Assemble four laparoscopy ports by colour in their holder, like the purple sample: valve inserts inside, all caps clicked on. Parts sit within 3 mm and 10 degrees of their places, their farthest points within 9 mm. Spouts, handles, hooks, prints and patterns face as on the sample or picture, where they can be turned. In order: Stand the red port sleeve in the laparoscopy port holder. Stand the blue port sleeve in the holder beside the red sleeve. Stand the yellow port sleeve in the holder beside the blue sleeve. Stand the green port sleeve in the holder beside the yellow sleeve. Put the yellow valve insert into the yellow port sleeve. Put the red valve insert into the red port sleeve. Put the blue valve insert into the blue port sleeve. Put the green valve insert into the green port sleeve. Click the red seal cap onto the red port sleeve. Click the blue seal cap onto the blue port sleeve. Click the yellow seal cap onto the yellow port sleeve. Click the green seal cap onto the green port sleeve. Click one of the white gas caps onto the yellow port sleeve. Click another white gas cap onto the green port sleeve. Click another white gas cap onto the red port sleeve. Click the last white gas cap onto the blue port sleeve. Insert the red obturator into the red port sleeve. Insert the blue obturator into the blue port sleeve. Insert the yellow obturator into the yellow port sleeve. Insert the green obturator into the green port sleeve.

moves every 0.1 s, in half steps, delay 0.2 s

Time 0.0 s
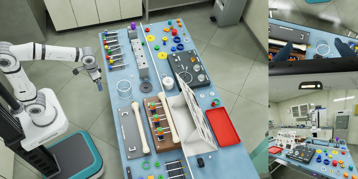C555 R433783455501600500449500586110e347696434

hold
R500494500
R500480500e500482500
R500464500e500464500
R500452500e500454500
R500454500e500456500
R500460500e502456499
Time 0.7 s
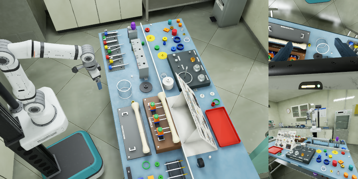C555 R433777455501600500449500586110e347692434

R500476500e503468501
hold
hold
hold
hold
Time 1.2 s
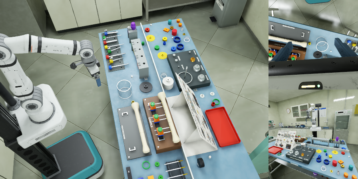C555 R433771455500600500449500586110e347684434

R499500503500500500460
R499506512497494499460
R496512524494488496460
R495522543488480495460
R494530559484474495460
R495536570481468494460
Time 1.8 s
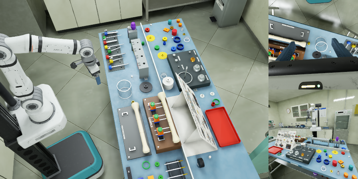C555 R432773458502600497445504583086e348684435

R495536574481466494500
R493536575481466494500
R492536573481466494500
R495536574481466494500
R495536574483466493500
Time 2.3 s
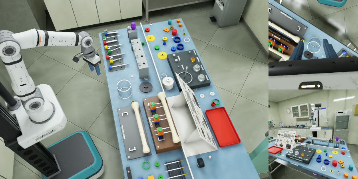C555 R431782477510598482425520563041e356685442

R495536574483468493500
R493536575481468494500
R494536577481466494500
R495536576481466494500
R495536574481466494500
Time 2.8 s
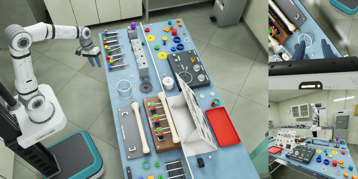C555 R430790494522593471413532537041e362688453

R495534576481466494500
R494534577483466493500
R494536577483466493500
R495536576481466494500
R496536578481466494500
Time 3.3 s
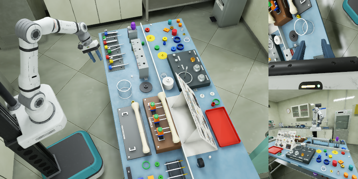C555 R428800516539585464409541500041e367696475

R496536578480466492500
R495534579480466492500
R495534579481466494500
R495534579483466493500
R495536579483466493500
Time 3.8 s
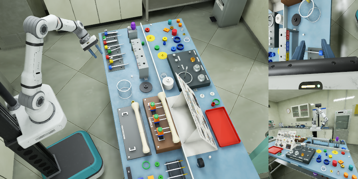C555 R427809536555576464417544466041e367707493

R493536580481466494500
R494536581481466494500
R495534580481466494500
R495534579481466494500
R493534580481466494500
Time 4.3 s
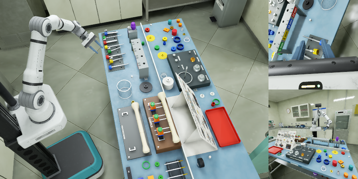C555 R426817555567567469432540439041e365718505

R494536581482466491500
R494536581482464491500
R494536581481464494500
R494534581481466494500
R495536583481466494500
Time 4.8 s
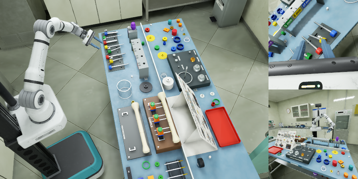C555 R424827577580557482459529413041e361736519

R493536584481466494500
R490536583481464494500
R492536582483464493500
R492538582483466493500
R491540580483466493500
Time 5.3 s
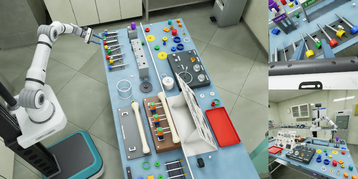C555 R422836597586552496486516402041e359750526

R491546572484470495500
R494548555487476496500
R498542532494486496500
R500532513497494499500
R500516504500498500500
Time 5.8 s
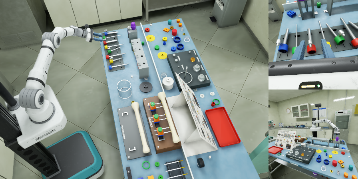C555 R420847616587547511512501401041e357770531

hold
hold
hold
hold
R505510497500496500500
R510522497502492499500
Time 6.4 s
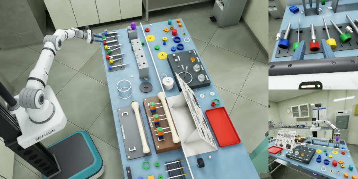C555 R420851618587547513515500401041e357775532

R517534498
R519540502500496500500
R515534504
R510522502
R504510500
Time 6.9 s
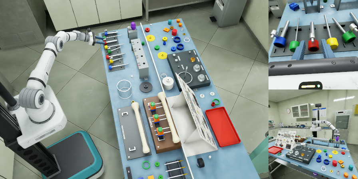C555 R424858618587547517519500402041e360780532

R503504501
hold
hold
R500500500500500500460
hold
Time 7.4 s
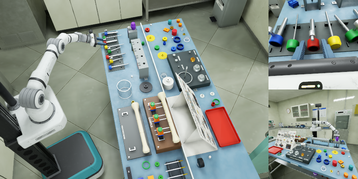C555 R425860618587547517520500402041e360782532

hold
R499500498
hold
hold
hold
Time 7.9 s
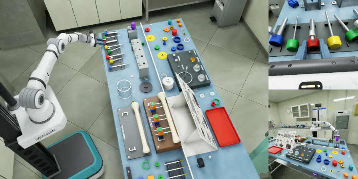C555 R425860618587547517520500402030e360782532

hold
R493484499
R487466496503500501500
R490434489507506501500
R502414481513512503500
R516398474518518504500
R527394469522522505500
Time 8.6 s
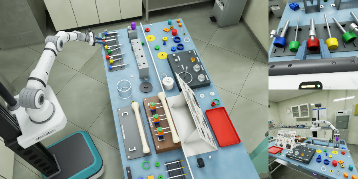C555 R423854617587547517518502402030e359774531

R530390467525522505500
R531390469525522505500
R530390467525524505500
R532394466524524504500
R534402465527526505500
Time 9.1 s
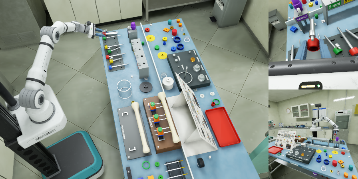C555 R429827609587548512501522402030e362750525

R535412462528526506500
R535424462530526505500
R537436462530528505500
R535448462530528505500
R536454464528526506500
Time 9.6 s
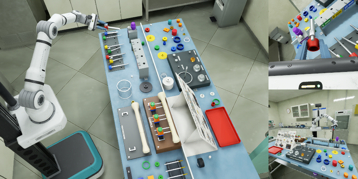C555 R438803600586550504478544413030e365734517

R535462462527526505500
R535468462529526504500
R535474462530528505500
R535476462530526505500
R535480462528526506500
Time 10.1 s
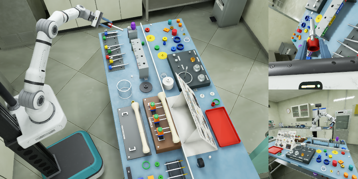C555 R448792589584555497456564437030e370725510

R533484463528526506500
R533488463530528505500
R533490463530528505500
R535492462530526505500
R535496462528526506500
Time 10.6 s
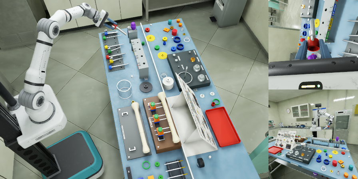C555 R457788580579561492440574469030e375721504

R535498462528526506500
R533500463530526505500
R533502463530526505500
R533502463530526505500
R534504465530526505500
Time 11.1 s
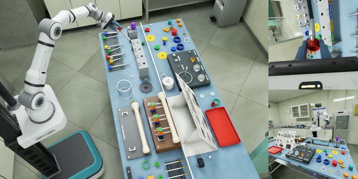C555 R465787570574567491433574503030e380718499

R534506465530526505500
R534508465529526508500
R534508465529526508500
R533510463530528505500
R533510463530528505500
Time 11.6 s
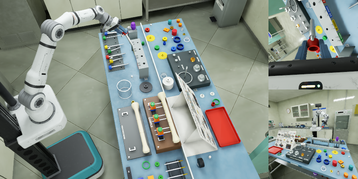C555 R473789562569572493433566534030e384716494

R534512465530526505500
R534512465530526505500
R534514465530526505500
R534514465528526506500
R534516465528526506500
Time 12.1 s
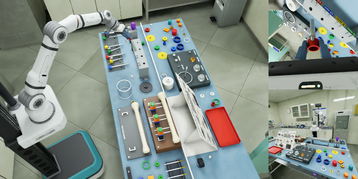C555 R483792552563578497444548567030e390714487

R534516465530526505500
R534516465530526505500
R534518465530526505500
R532522466528526506500
R533524468528526506500
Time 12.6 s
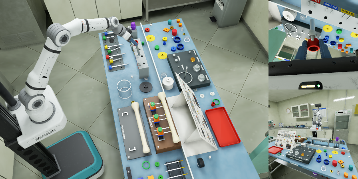C555 R491796544559581503458527587030e395714483

R531530469527524505500
R527538473524520504500
R518538482515514504500
R507530492
R502516499502502499500
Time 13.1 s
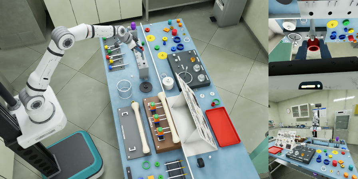C555 R500805536556582511479501598030e402717478

hold
R497498499500500500500
hold
R500498500
R500498500
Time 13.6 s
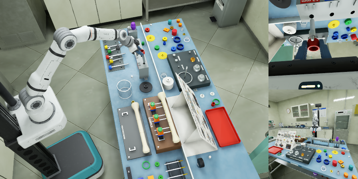C555 R501808535556582511480500598030e402717479

hold
hold
R499510498
R499520498
R499522498
R499516498
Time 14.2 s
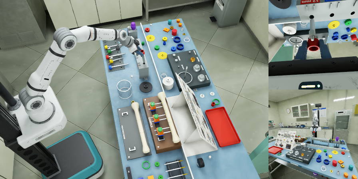C555 R501810535556582511480500598030e403718479

R496508497
R496504497501500502500
R504504500499500507500
R510508502497500513500
R510506502498500510500
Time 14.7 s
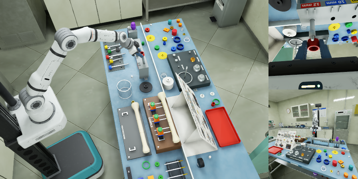C555 R501812535555583511480500598030e404719479

hold
R499498498
hold
R500502500
R503514501500500504500
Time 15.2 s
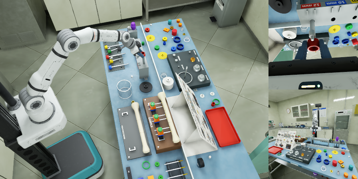C555 R502813535551585511480500598030e406721480

R505528502499500507500
R507548501499500507500
R504564500498500505500
R502570499499498503500
R500568500
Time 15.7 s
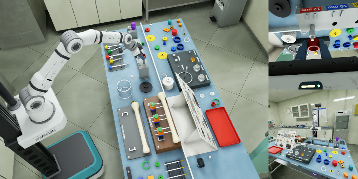C555 R503821535547588510480499598030e408725481

R500550500
R498528501
R498512501
R499504498500500500511
R500502500
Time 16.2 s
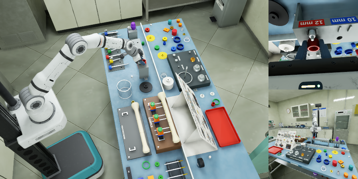C555 R503834536546588510480500598030e412733484

hold
hold
hold
hold
R496484497
R491468496
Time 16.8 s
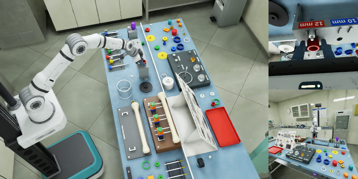C555 R503834536546588510480500598041e413733484

R483454493498498501500
R472454489494496501500
R454466480487488500500
R438482470480480501500
R428494462475476504500
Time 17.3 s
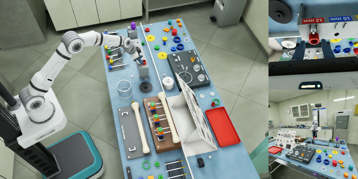C555 R499826534546588509478502597041e409727482

R424496460473476504500
R421498459472474503500
R420496457472474503500
R421496459472474503500
R423498458472474503500
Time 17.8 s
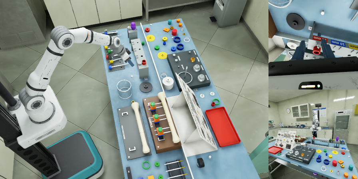C555 R480824524544590498457523587041e399715479

R423498458472474503500
R423496458473476504500
R424496460473476504500
R424496460472474503500
R423496458470474504500
